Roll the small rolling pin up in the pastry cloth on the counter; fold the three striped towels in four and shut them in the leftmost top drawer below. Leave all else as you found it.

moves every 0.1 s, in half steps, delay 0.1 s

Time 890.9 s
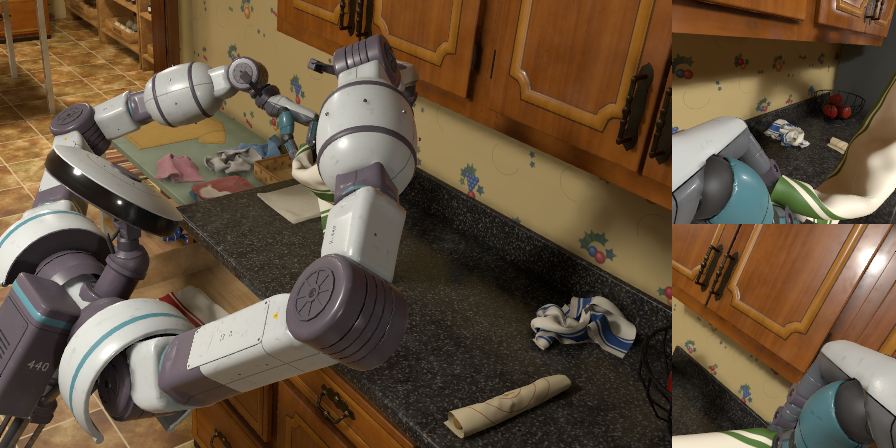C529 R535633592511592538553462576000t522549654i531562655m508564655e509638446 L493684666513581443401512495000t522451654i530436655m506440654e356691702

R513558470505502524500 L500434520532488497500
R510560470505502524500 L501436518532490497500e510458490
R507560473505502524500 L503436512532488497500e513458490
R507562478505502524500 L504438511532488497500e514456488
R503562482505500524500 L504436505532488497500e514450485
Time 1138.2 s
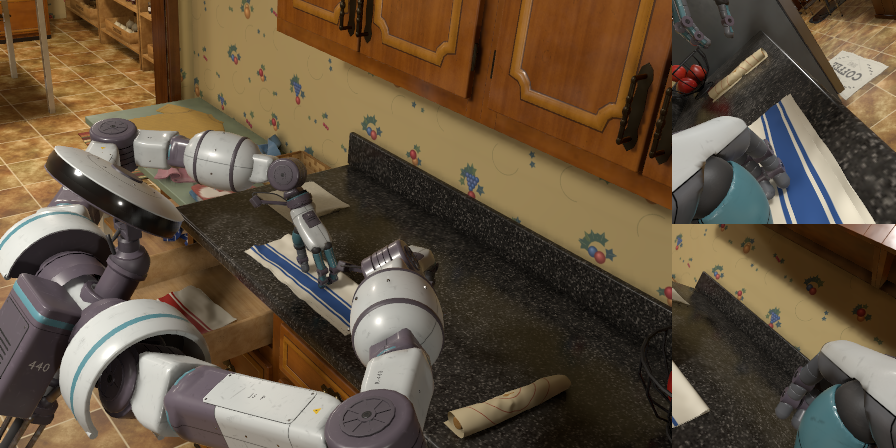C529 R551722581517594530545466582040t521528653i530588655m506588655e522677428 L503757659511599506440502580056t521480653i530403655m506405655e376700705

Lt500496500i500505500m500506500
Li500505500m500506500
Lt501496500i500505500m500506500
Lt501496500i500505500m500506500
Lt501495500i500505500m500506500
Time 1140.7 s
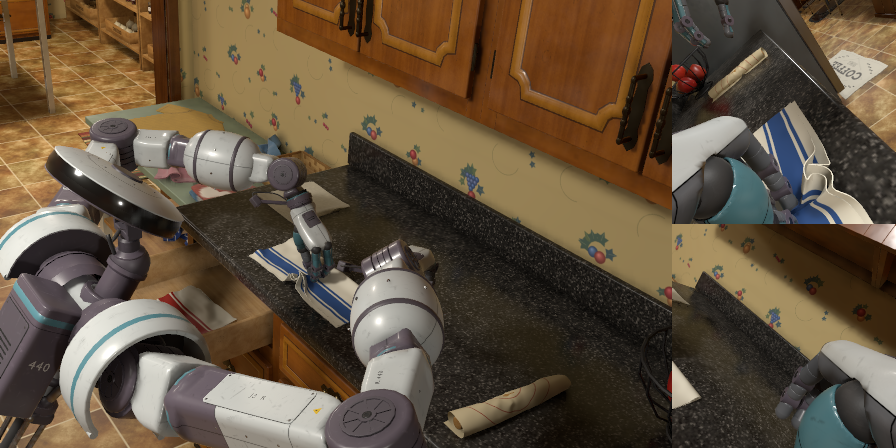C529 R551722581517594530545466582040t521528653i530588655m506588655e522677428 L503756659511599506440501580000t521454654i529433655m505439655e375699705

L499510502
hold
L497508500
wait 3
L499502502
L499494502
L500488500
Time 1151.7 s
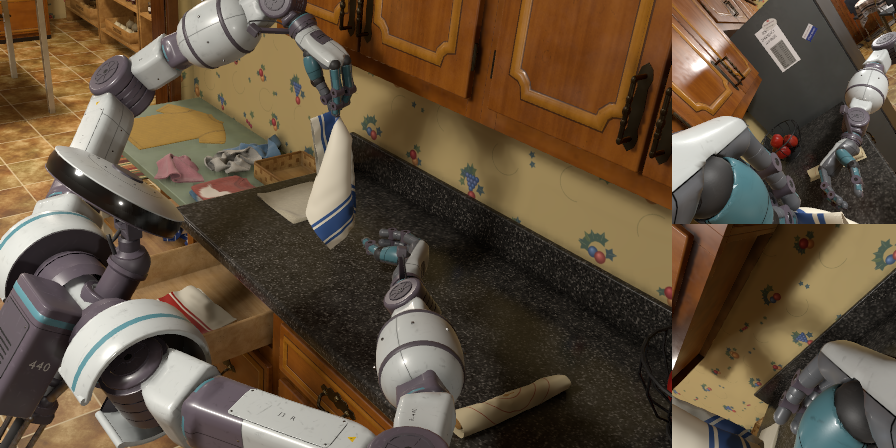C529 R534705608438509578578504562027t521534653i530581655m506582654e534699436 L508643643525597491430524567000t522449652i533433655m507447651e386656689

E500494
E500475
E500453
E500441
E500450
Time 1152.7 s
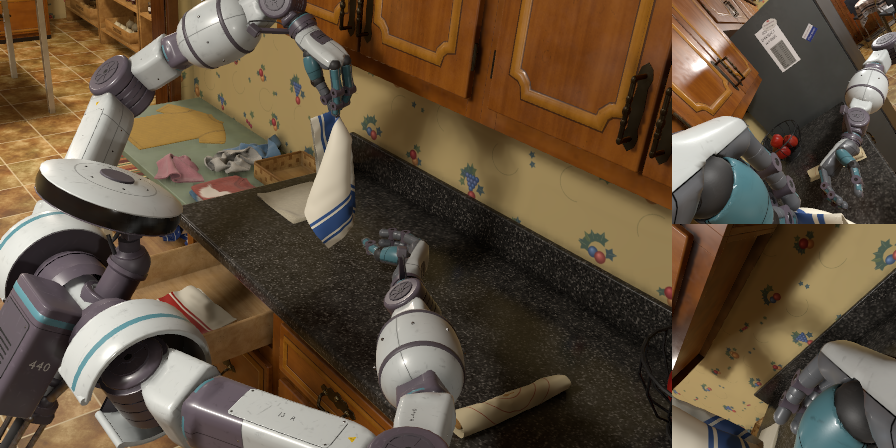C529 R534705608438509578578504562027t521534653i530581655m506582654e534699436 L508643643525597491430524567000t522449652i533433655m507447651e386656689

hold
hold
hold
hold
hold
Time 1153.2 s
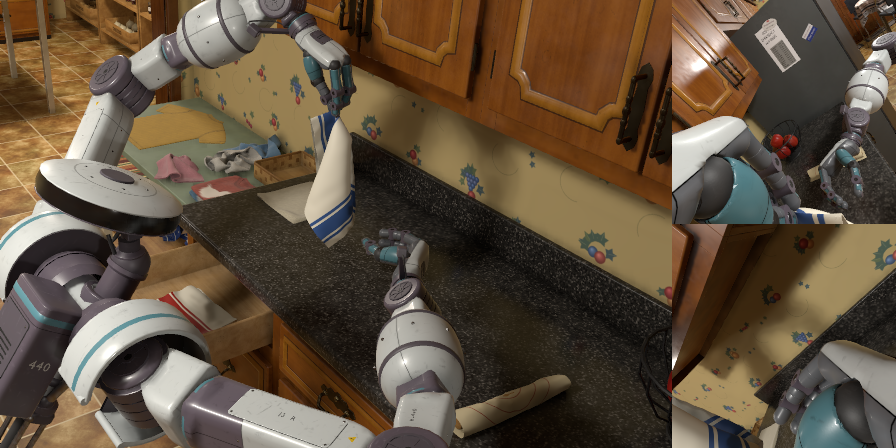C529 R534705608438509578578504562027t521534653i530581655m506582654e534699436 L508643643525597491430524567000t522449652i533433655m507447651e386656689

hold
hold
hold
hold
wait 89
R499500502500498503500e504520501 L500492497498502499500
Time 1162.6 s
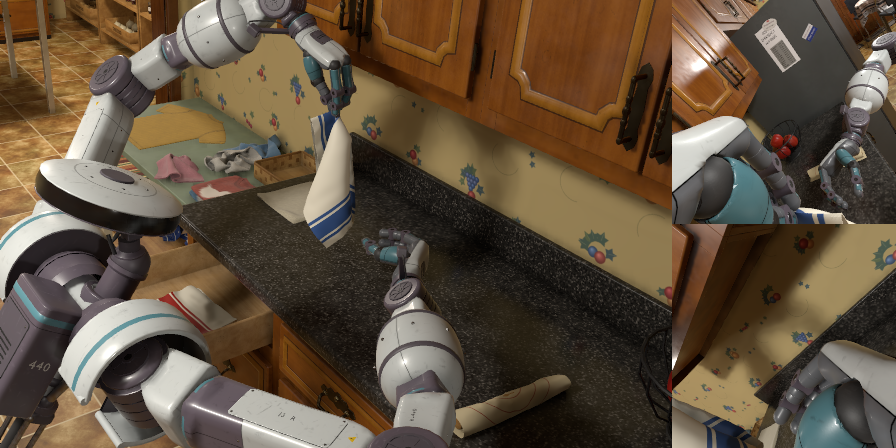C529 R534705608438509578578504562027t521534653i530581655m506582654e534699436 L508643643525597491430524567000t522449652i533433655m507447651e386656689

R495500504501496506500 L500484497500504497500
R495500504501494506500 L501480496501506496500
R492498504502492507500 L502480494502506494500
R492498504502492507500 L501476496502506494500
R492498504502492507500 L501474496502506494500
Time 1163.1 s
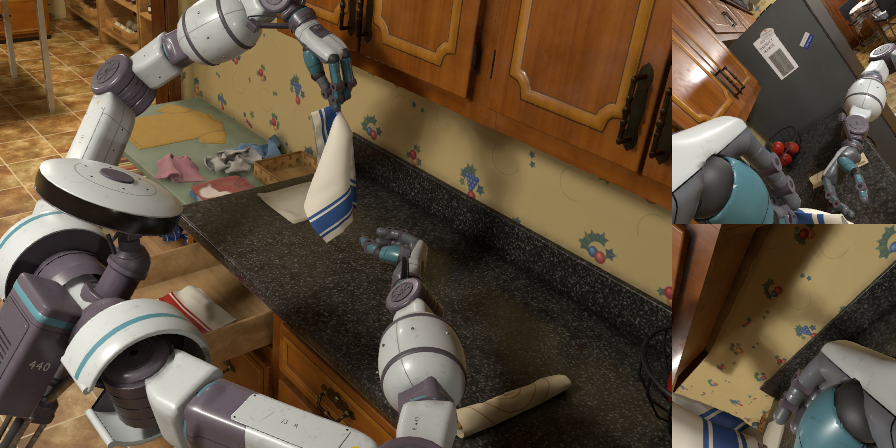C529 R533705609435506575576506565027t521534653i530581655m506582654e535705438 L508639642527596491433526570000t522448652i533433655m507447651e387655689

R492496504502492507500 L501474496502508494500e512500497
R491498506501492508500 L500476493500508493500e514502498
R490498507503490510500 L502474494500508493500e512500497
R490496507503490510500 L502474494502508494500
R490498507502490511500 L502472494502510494500
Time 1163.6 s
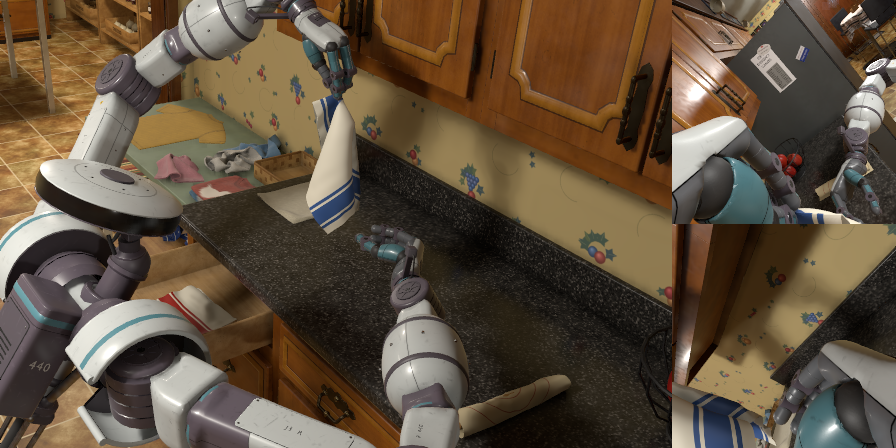C529 R530704610428499570569511571027t521534653i530581655m506582654e537711440 L509632641533594490440529575000t522448652i533433655m507447651e390654688

R489494504503490510500 L500474493500510493500
R488496506503490510500 L499476494502510491500
R488496506502490511500 L501476496500510490500
R485496506500490510500t500501500 L501474496499510492500
R488494506500490510500 L501476496498510493500
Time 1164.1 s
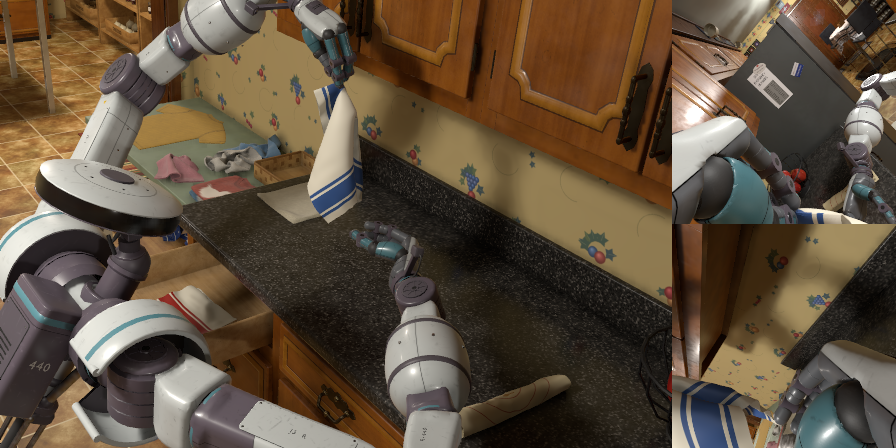C529 R527703611423492564562515577027t521534653i530581655m506582654e539716444 L509626639538592488448532580000t522448652i533433655m507447651e393653687

R488494506500492510500 L502478494498512493500
R489494504499492512500 L501478496499512492500
R486496505499492512500e505516514 L501480496499510492500
R486494505500492510500i500499500 L500480497498510493500
R488494503501492508500t500501500m500499500 L501484496498510493500
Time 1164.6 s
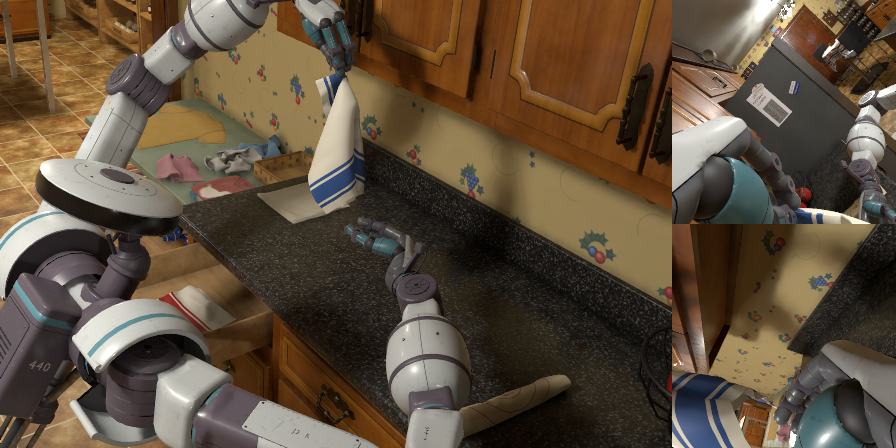C529 R524701612420485558554521581026t521535653i530581655m506582654e540719447 L510620638543589483459536584000t522448652i533433655m507447651e396653686

R490494503501492508500 L502486497498510493500
R492496504500494507500 L502486497499508494500
R489496504500494507500 L501486496499508494500
R488494503498494506500 L498488496499508494500
R490494503498496506500 L500490497499506494500
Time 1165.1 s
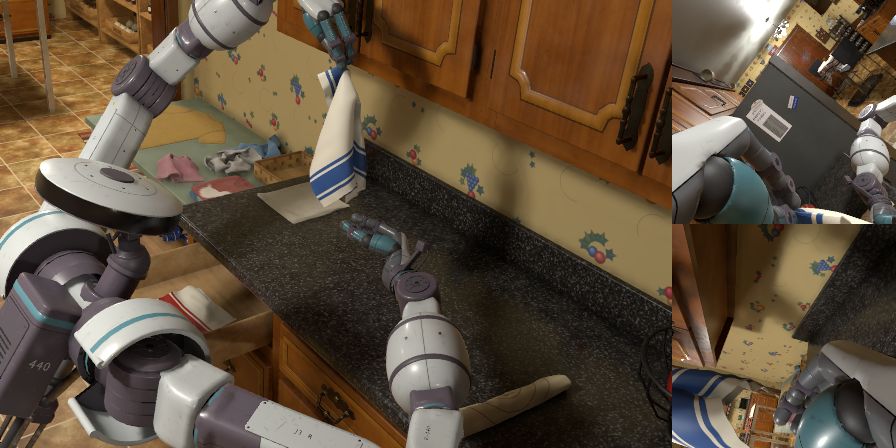C529 R520699613417479552547525585024t521536653i530580655m506581654e542721449 L510615637546586477469540586000t522448652i533433655m507447651e399654685

L500494500
R499500502 L500498500498502499500
hold
hold
hold
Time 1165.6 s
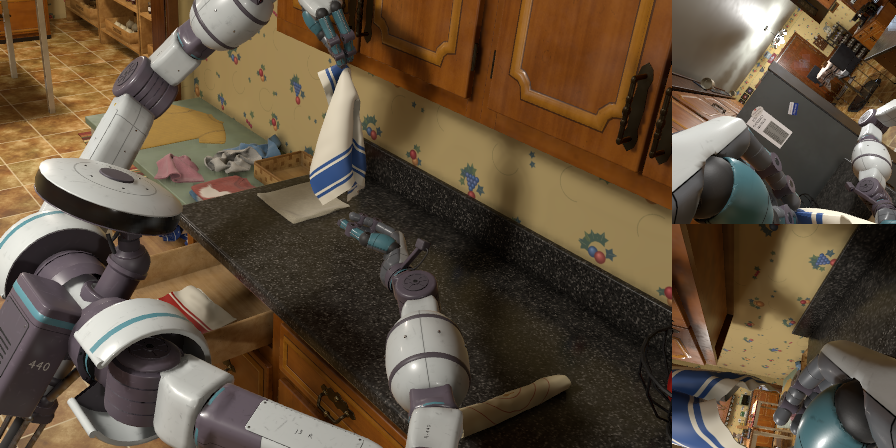C529 R520698613417477551545526585024t521536653i530580655m506581654e542722450 L510614636547585476472541587000t522448652i533433655m507447651e400654686

hold
hold
R500500497
hold
hold
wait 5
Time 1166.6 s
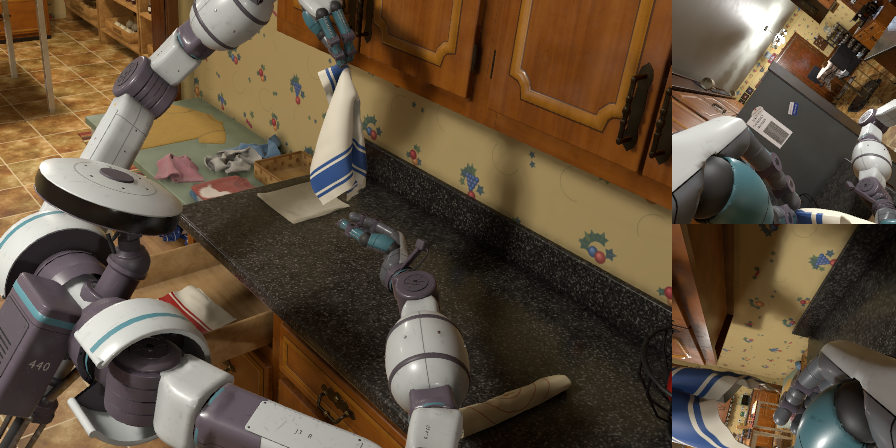C529 R520698613417477551545526585024t521536653i530580655m506581654e542722450 L510614636547585476472541587000t522448652i533433655m507447651e400654686

hold
hold
hold
hold
hold
hold
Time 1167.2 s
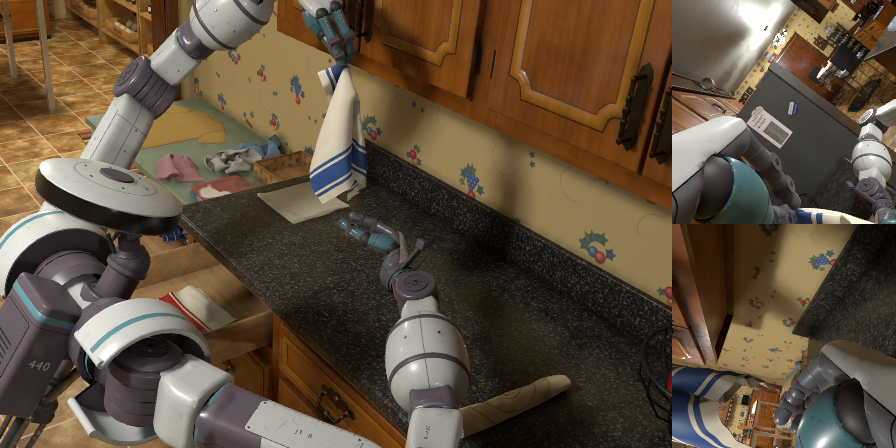C529 R520698613417477551545526585024t521536653i530580655m506581654e542722450 L510614636547585476472541587000t522448652i533433655m507447651e400654686

hold
hold
hold
hold
hold
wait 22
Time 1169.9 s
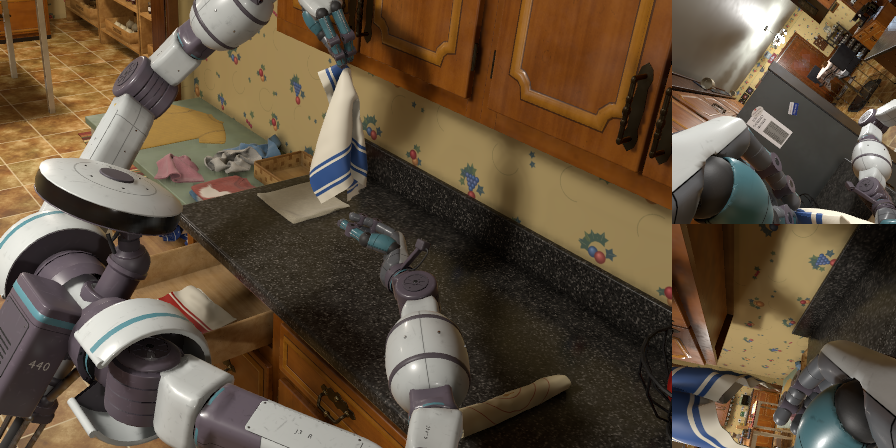C529 R520698613417477551545526585024t521536653i530580655m506581654e542722450 L510614636547585476472541587000t522448652i533433655m507447651e400654686

hold
hold
hold
hold
hold
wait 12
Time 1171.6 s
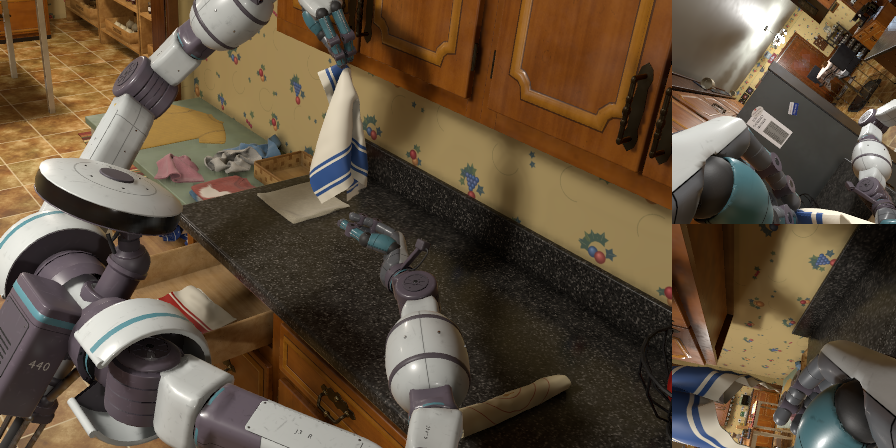C529 R520698613417477551545526585024t521536653i530580655m506581654e542722450 L510614636547585476472541587000t522448652i533433655m507447651e400654686

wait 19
R492500507
R486498512502498501500
R481494516
R480490517
R477486518
R477486518
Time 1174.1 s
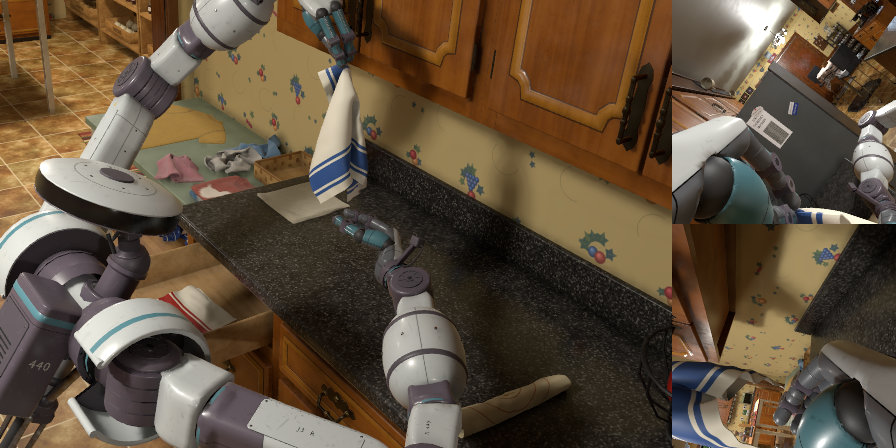C529 R516697616417477550545526586024t521536653i530580655m506581654e543722453 L510614636547585476472541587000t522448652i533433655m507447651e400654686

R477484518
R477480518
R476480515
R478480513
R482480511e506490512
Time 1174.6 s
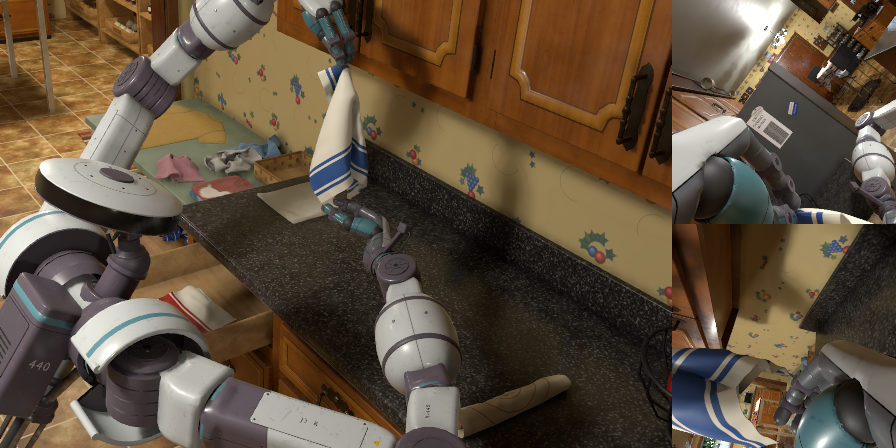C529 R510693621417477550544526586024t521536653i530580655m506581654e545718458 L510614636547585476472541587000t522448652i533433655m507447651e400654686

R486478509e505490514
R490480507e504492508
R490480507e504490505
R492490504e502498507
hold
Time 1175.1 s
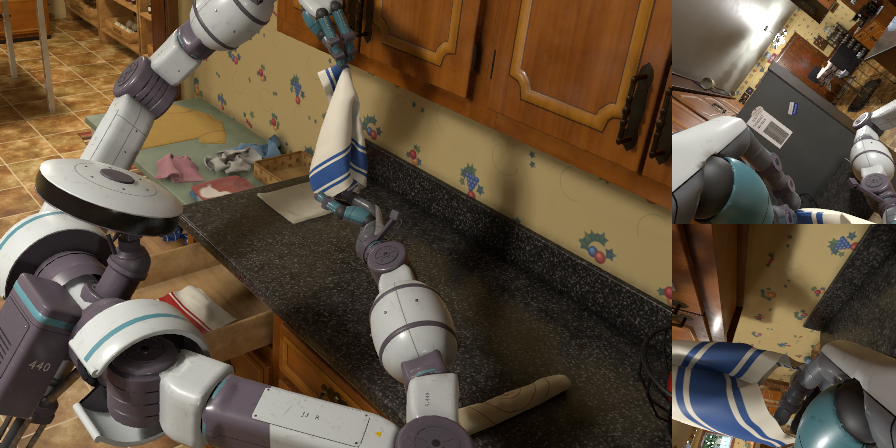C529 R507688623417477550545526586024t521536653i530580655m506581654e546715461 L510614636547585476472541587000t522448652i533433655m507447651e401654685

R500500500
hold
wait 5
Rt500503500i500496500m500497500
Rt500505500i500495500m500495500
Ri500494500m500495500
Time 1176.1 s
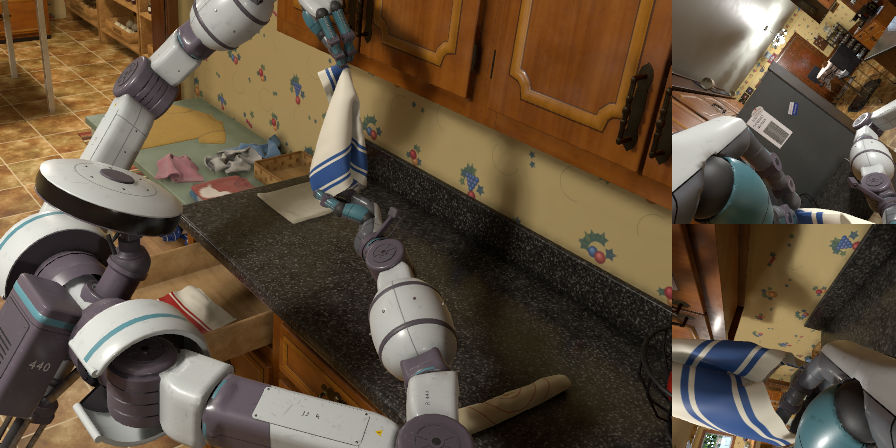C529 R506687623417477550545526586021t521537653i530578655m506579655e547715461 L510614636547585476472541587000t522448652i533433655m507447651e401654685

Rt500504500i500494500m500495500
Rt500504500i500494500m500495500
Rt500504500i500494500m500495500
Rt500504500i500494500m500495500
Rt500504500i500494500m500495500
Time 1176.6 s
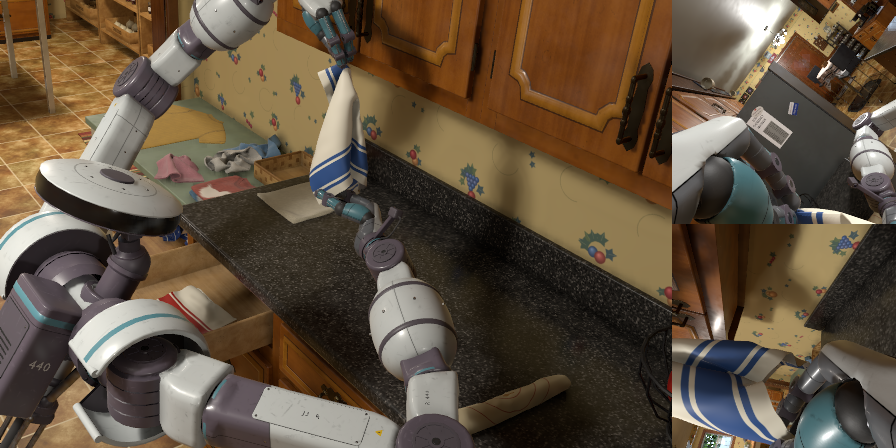C529 R506687623417477550545526586006t522544653i530569655m506571655e547715461 L510614636547585476472541587000t522448652i533433655m507447651e401654685

Rt500504500i500493499m500495500
Rt500505500i500494499m500495500
Rt500505500m500495500
Rt500507500m500494500
Rt500509498i499493498m500497499
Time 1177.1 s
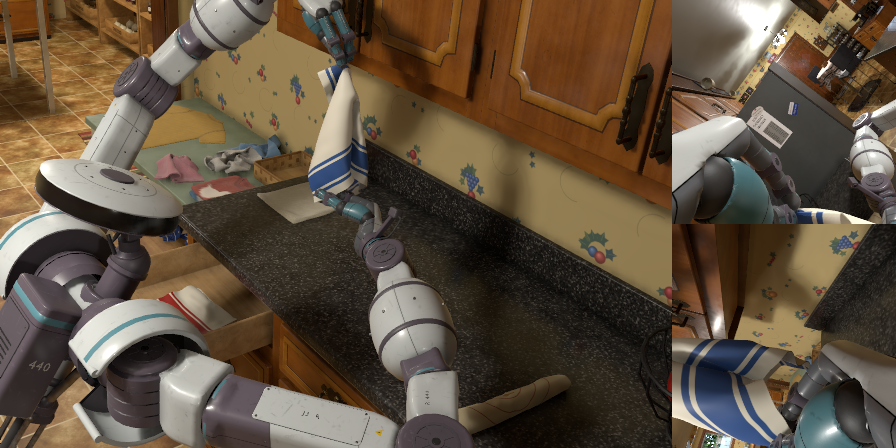C529 R506687623417477550545526586000t521546654i530565656m506564655e547715461 L510614636547585476472541587000t522448652i533433655m507447651e401654685

Rt502522492i499483494m501493496
Rt504534486i498475490m501489494
Rt504538483i498474488m501489494
hold
hold
hold
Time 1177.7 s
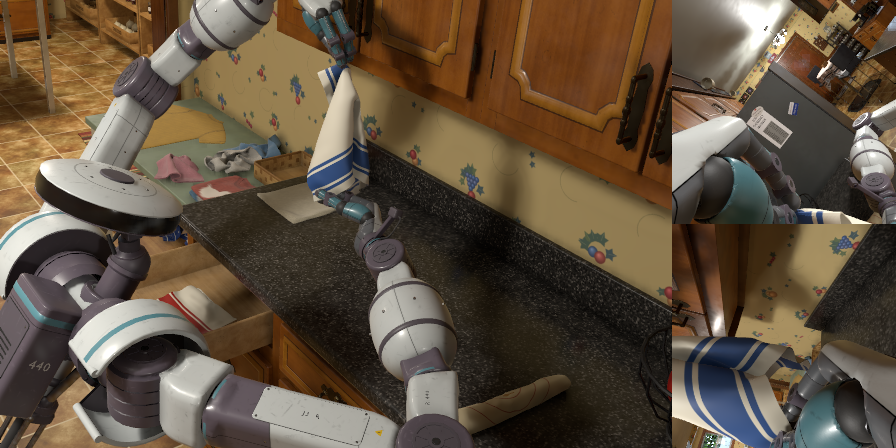C529 R506687623417477550545526586000t521548654i530564655m506560654e547715461 L510614636547585476472541587000t522448652i533433655m507447651e401654685

Rt505536484
hold
hold
hold
hold
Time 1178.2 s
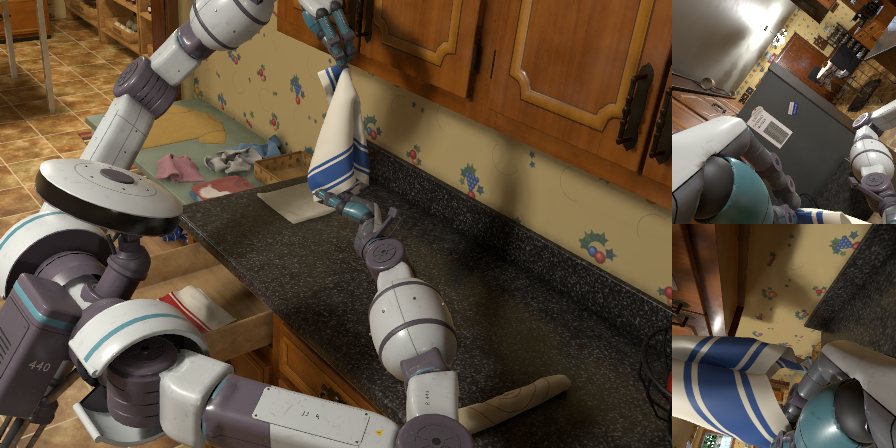C529 R506687623417477550545526586000t521548654i530564655m506560654e547715461 L510614636547585476472541587000t522448652i533433655m507447651e401654685

R508492496499500494500 L495502506500498503500
R517484488497498488500 L490504513499494504500
R522478484496498485500 L488504516499492504500
R522476484496498482500 L485504516499492504500
R523476482496498482500 L487504518501494506500
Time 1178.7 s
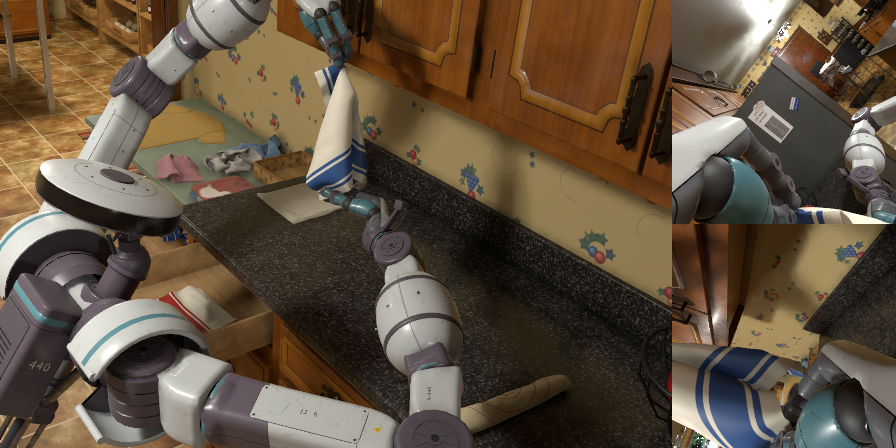C529 R509684621415484550546524586000t521548654i530564655m506560654e546711459 L508615639546586477467540585000t522448652i533433655m507447651e398654686

R524474481496498482500 L487506518500494507500
R524476481494498481500 L487508518500492507500
R524472481495496479500 L484510518500492507500
R525470483495496479500 L483510520498490506500
R525470483495496479500 L484512518498490506500
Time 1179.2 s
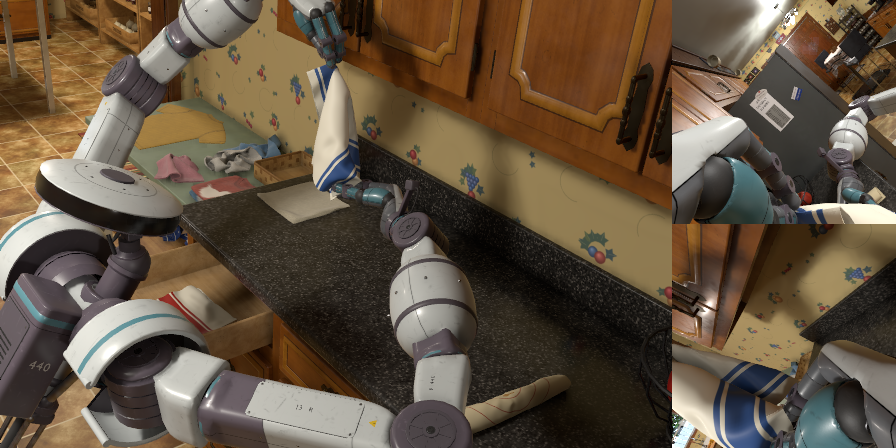C529 R516678616412501548547519586000t521548654i530564655m506560653e544704456 L504617644542588480459539583000t522448652i533433655m507447651e394654687

R525470483494498478500 L486512519500490507500e484508508
R524468485495498476500 L485512516500492507500e485506506
R521466485493496475500 L486514515498490509500e481504506
R518468489493496475500 L485516516498490509500
R519464491493496475500 L484514518500490507500
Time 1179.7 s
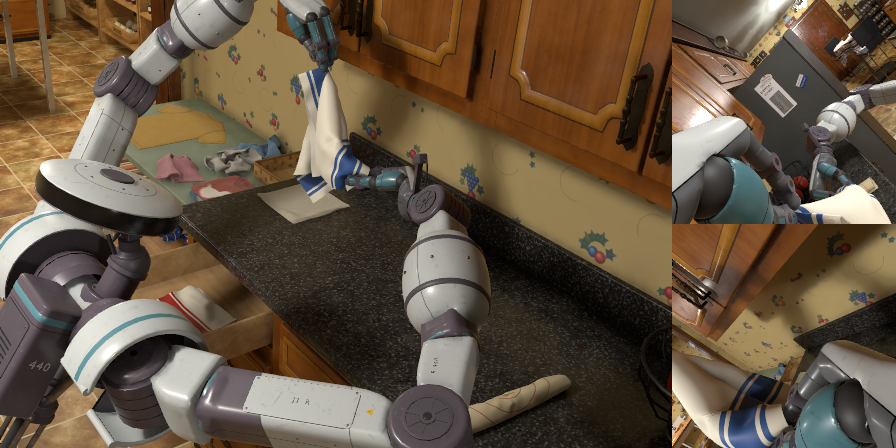C529 R521672612413519546548514586000t521548654i530564655m506560653e544697456 L501621648539590482450537579000t522448652i533433655m507447651e389656689

R516464495493496475500 L485516516498490509500
R512462497495496474500 L488518513497488510500
R510464500495498474500 L489520512494486511500
R509462502495500474500 L489520512492486511500
R508460503494500471500e498460523 L489524512488486513500
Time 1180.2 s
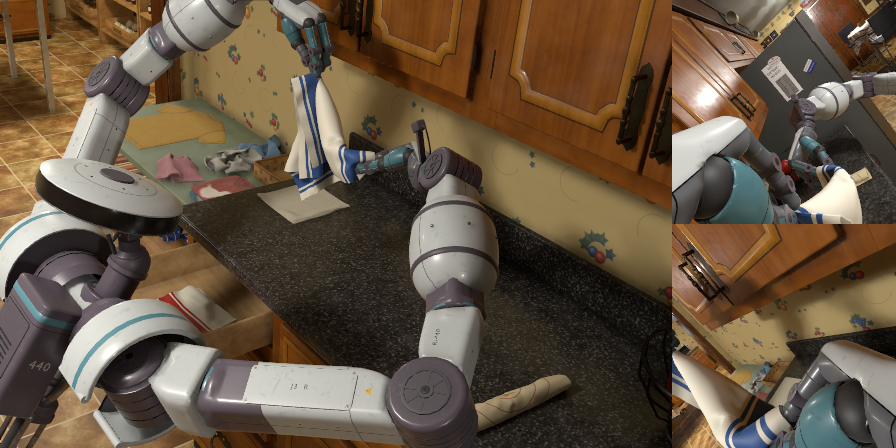C529 R525664611418540541548508587000t521548654i530564655m506560653e543688460 L497625652533593483440534572000t522448652i533433655m507447651e383656690

R508458503494500471500e498462526 L488526513488484513500
R509458504494500471500 L486530512488484513500
R506458505494500471500 L486532509486484515500
R506456505494500471500 L486532509486484515500
R505456504494500471500 L486534509488484513500
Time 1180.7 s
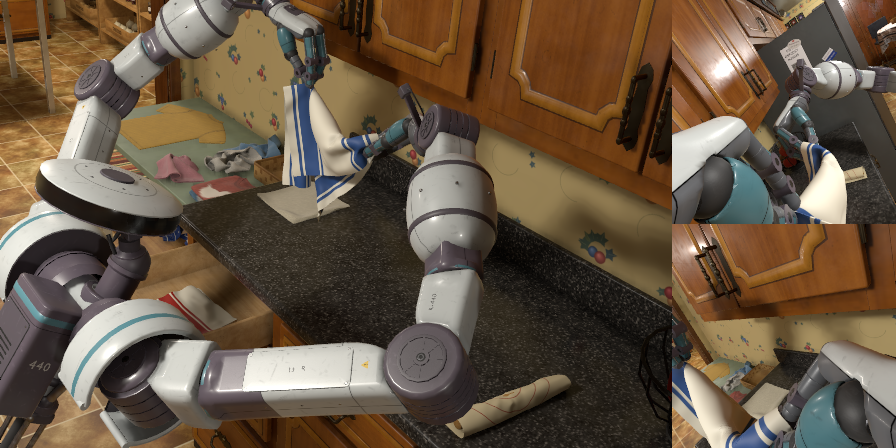C529 R528653611432563538549499587000t520548654i530564655m506560653e542677466 L493633655523594476425533557000t522448652i533433655m507447651e376659692

R505460504496500472500 L487532508488486513500
R503474502499500482500 L491522506491492508500
hold
R503500500
hold
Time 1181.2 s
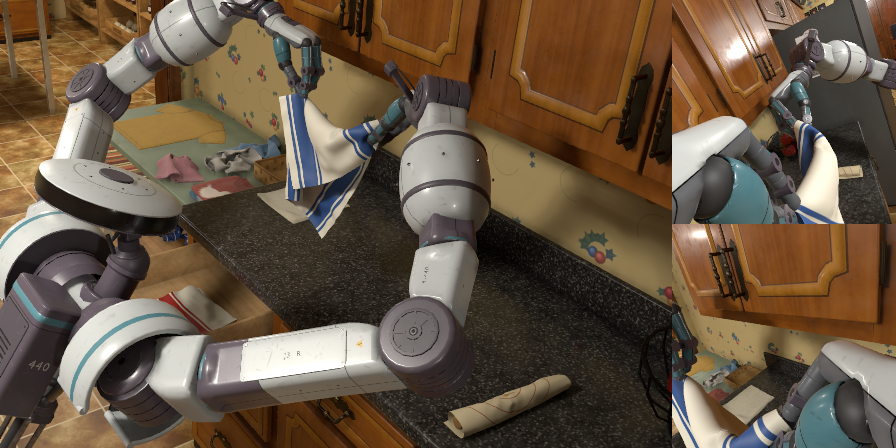C529 R530647612443574537548494587000t520549654i530564655m506560653e540669470 L491639656518594471418531549000t522448652i533433655m507447651e371662694

hold
hold
R497500500
L497498500
R500500500
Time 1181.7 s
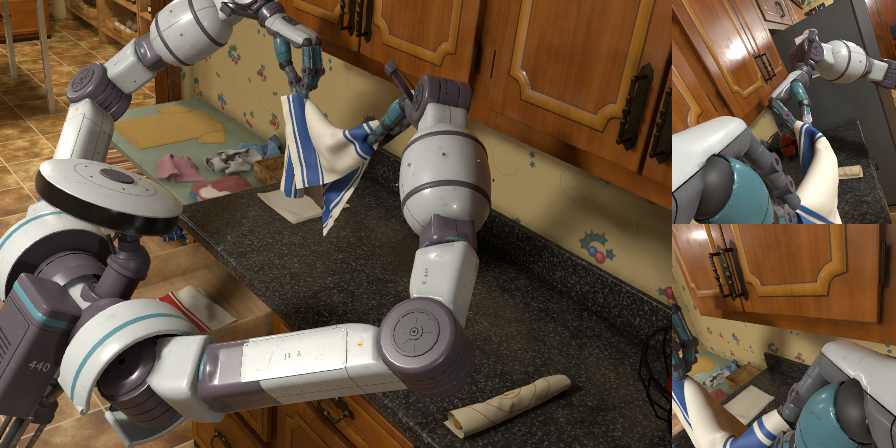C529 R530647612443573537548493587000t520549654i530564655m506560653e540669470 L491639656518594471419531549000t522448652i533433655m507447651e371662694

hold
hold
hold
R502484501497500488500 L496516502495492506500
R502468504495498476500 L492530504489486512500
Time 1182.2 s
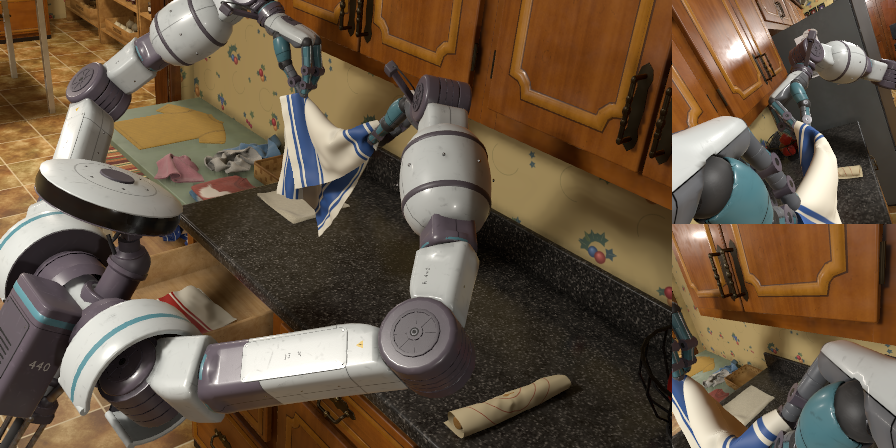C529 R530647612443574537548493587000t520549654i530564655m506560653e540669470 L491639656518594471418531549000t522448652i533433655m507447651e371662694

R499456504494498471500e490462527 L485538506486484515500
R498460506494500471500 L485538506488484513500
R502464504494502471500 L489536504488484513500
R502466504494500471500 L493536500488484513500
R502468501496500472500 L494534498485484514500
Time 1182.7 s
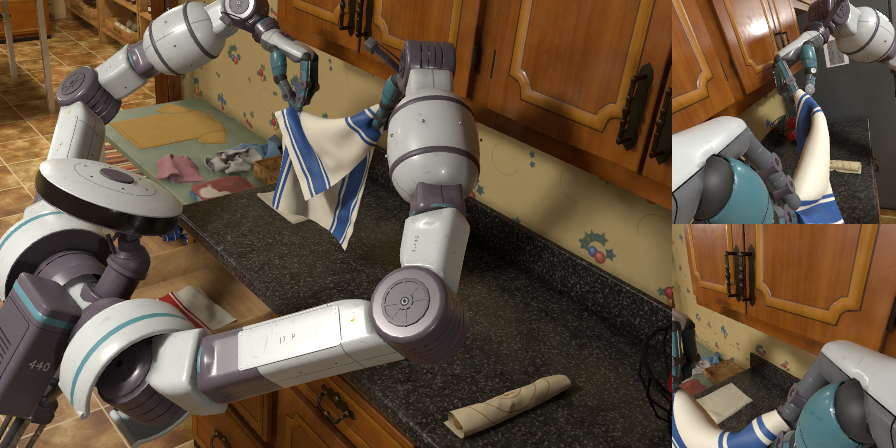C529 R531638613464587532545486588000t520549654i530564655m506559653e537659476 L487648657511592462409524533000t522448652i533433655m507447651e365665695

R498470503496500475500 L497534498484484511500e481524509
R495472504497500478500 L498532496481484509500e481526509
R495472506495502479500 L499532494480486507500
R495474506497502480500 L501532488478486506500
R492474507497502480500 L504530485479484505500
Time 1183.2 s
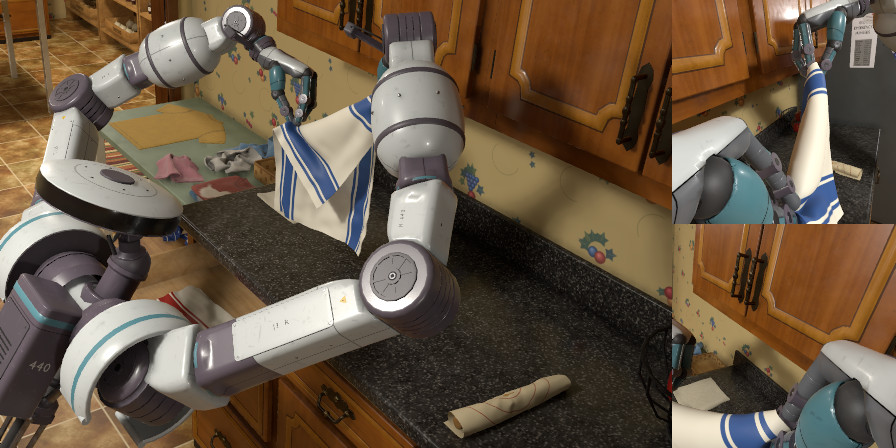C529 R532630614482594529542480589000t520549654i530564655m506559653e533651480 L487656655509586449403520517000t522448652i533433655m507447651e359670697

R492476507499500482500 L507530480479484505500
R491476508499500482500 L509530477481486506500
R493480510498502483500 L511530476481486506500
R492480511498502483500 L513530475482486504500
R490482513498500483500 L513528475482486504500
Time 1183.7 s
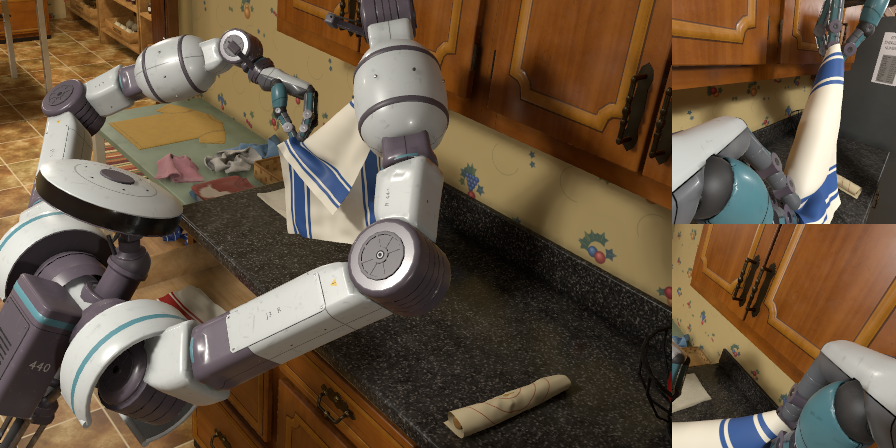C529 R530624616497596527539476589000t520549654i530564655m506559653e529644483 L489664649512576436401516501000t522448652i533433655m507447651e354675698

R489482512498500483500 L513526472482486504500
R490484510499502484500e490484513 L514526471482488504500
R489484512499502484500 L514524471483488502500
R492486511498500486500 L516524472485488504500
R492488511498500486500 L516522472485488504500
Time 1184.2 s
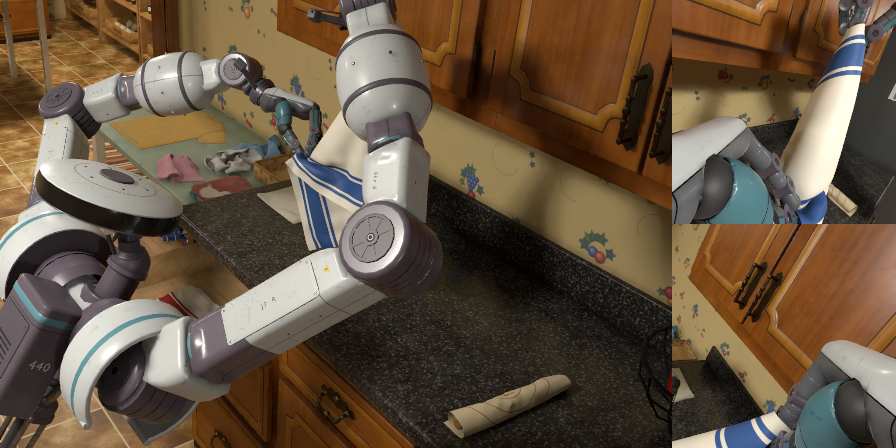C529 R529620619510596526536472589000t520549654i530564655m506559653e526639487 L493669642517567428401512489000t522448652i533433655m507447651e352677698

R490488510500500487500 L516522472485490504500
R487488510500500487500 L516522472486490502500
R490488510498502489500 L513520472488490503500
R493492510498502489500 L512516477488490503500
R495494506 L508510486
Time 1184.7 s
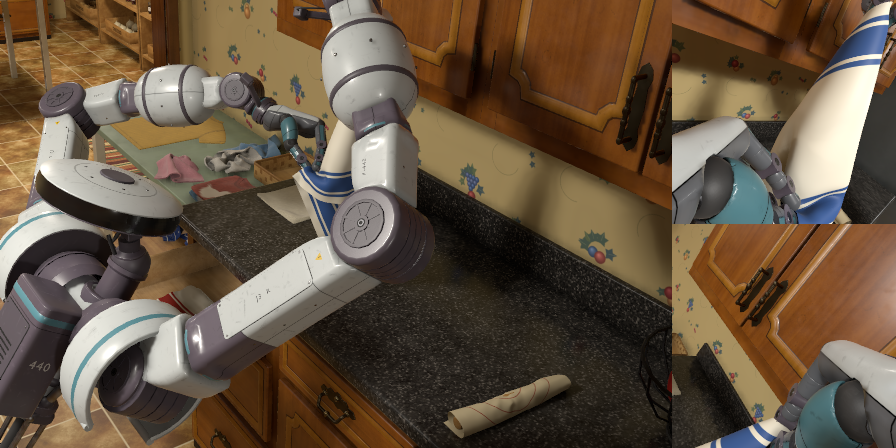C529 R527617622522595524533470589000t520549654i530564655m506559653e523635489 L497675634522557421403506477000t522448652i533433655m507447651e352676698

R499498502 L504504495
hold
hold
hold
hold
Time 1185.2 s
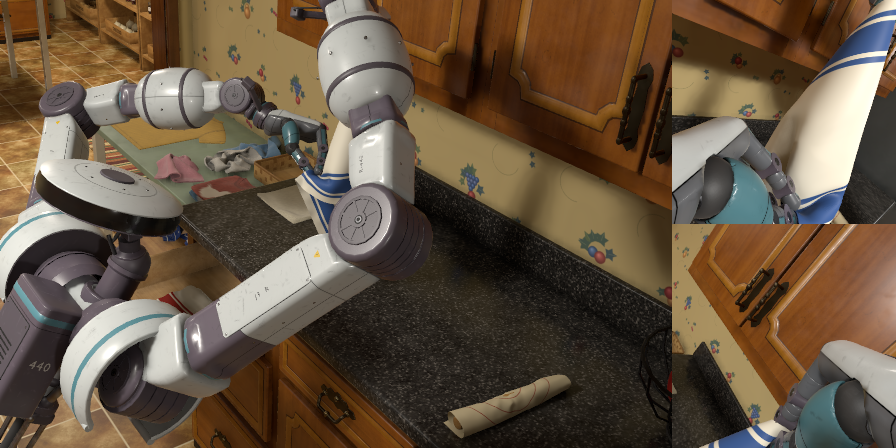C529 R526617622524594524533469589000t520549654i530564655m506559653e522634490 L498676632523556420403505476000t522448652i533433655m507447651e352676698

L501500498
hold
hold
hold
hold
